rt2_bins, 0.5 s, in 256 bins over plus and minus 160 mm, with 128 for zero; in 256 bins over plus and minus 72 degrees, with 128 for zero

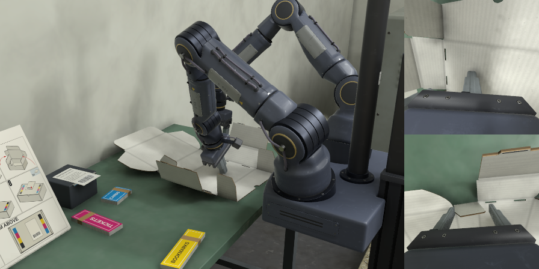R 525 -148 843, 5 0 -100, -100 1 -5, 80. L 421 -50 795, 0 -46 -89, 0 89 -46, 0. Base. Camera -388 1267 1483, 53 -78 -34, -83 -57 1

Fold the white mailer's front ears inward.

0 101 130 143 128 120 128 74 128 128 128 128 128 128 254 128 128 128
